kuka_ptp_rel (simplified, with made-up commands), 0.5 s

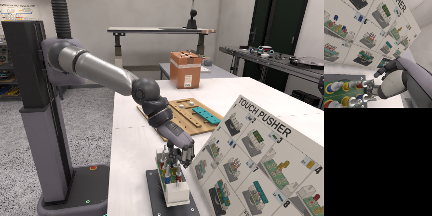R joints 146 72 3 52 115 39 -169, 438 -675 879, 0 0 -100, 73 -69 0, 10, tips 12 23 104, 12 56 105, 6 36 62, -8 34 55. Torso joints 685. Base. Camera 303 -1099 1220, 18 90 -39, 98 -19 2

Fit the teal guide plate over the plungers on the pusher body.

PTP_REL {A1 2.71, A2 -1.55, A3 -2.65, A4 -0.15, A5 1.89, A6 1.25, A7 -0.80}
GRIP(10.7)
SET_torso({t1 -1.3})
